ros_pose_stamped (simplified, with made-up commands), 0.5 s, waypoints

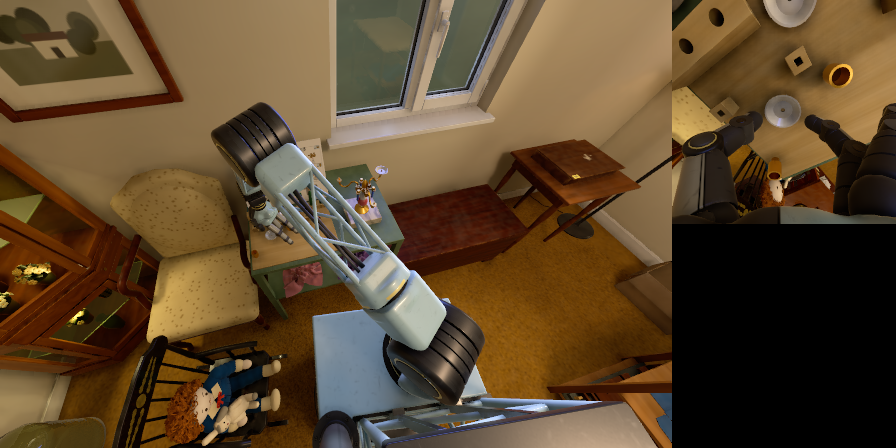R 656 419 835, -1 -2 -100, -46 -89 2, 57, tips 0 -42 176, 30 125 157, 0 39 178, -30 124 157. Base. Head -7 54. Camera 12 194 1741, 58 -7 -81, -13 -99 0
pose: {position: {x: 0.6560, y: 0.4186, z: 0.8347}, orientation: {x: 0.971, y: -0.237, z: -0.004, w: 0.009}}
gripper: {position: 0.0574}
thumb: {thumb_x: 0.0000, thumb_y: -0.0416, thumb_z: 0.1757}
index: {index_x: 0.0303, index_y: 0.1245, index_z: 0.1571}
middle: {middle_x: 0.0000, middle_y: 0.0391, middle_z: 0.1778}
ring: {ring_x: -0.0303, ring_y: 0.1244, ring_z: 0.1570}
base: {forward: 0.0000, left: 0.0000, turn_left: 0.000}
head: {pan: -0.128, tilt: 0.951}

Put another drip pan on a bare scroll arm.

pose: {position: {x: 0.6563, y: 0.4190, z: 0.8206}, orientation: {x: 0.971, y: -0.237, z: -0.003, w: 0.009}}
gripper: {position: 0.0562}
thumb: {thumb_x: 0.0000, thumb_y: -0.0414, thumb_z: 0.1757}
index: {index_x: 0.0303, index_y: 0.1251, index_z: 0.1572}
middle: {middle_x: 0.0000, middle_y: 0.0381, middle_z: 0.1778}
ring: {ring_x: -0.0303, ring_y: 0.1244, ring_z: 0.1569}
